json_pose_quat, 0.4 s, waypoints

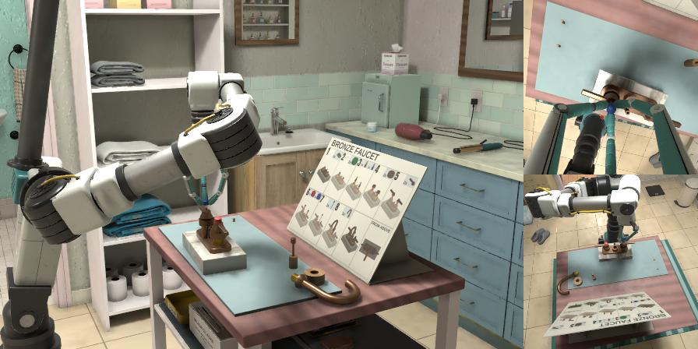R 447 -27 146, 0 0 -100, -23 -97 0, 13, tips 0 -11 199, 11 7 199, -12 7 199. Base. Camera -34 -1403 581, 41 88 -25, 91 -42 -1
{"arm": {"position": [0.447, -0.027, 0.146], "rotation": [0.002, -0.993, 0.118, 0.000], "gripper": 0.013, "thumb": [0.000, -0.011, 0.199], "index": [0.011, 0.007, 0.199], "middle": [-0.012, 0.007, 0.199]}, "base": [0.000, 0.000, 0.000]}

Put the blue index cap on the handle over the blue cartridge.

{"arm": {"position": [0.448, -0.027, 0.142], "rotation": [0.001, -0.993, 0.117, -0.002], "gripper": 0.000, "thumb": [0.000, -0.004, 0.196], "index": [-0.001, 0.002, 0.195], "middle": [0.000, 0.001, 0.194]}}
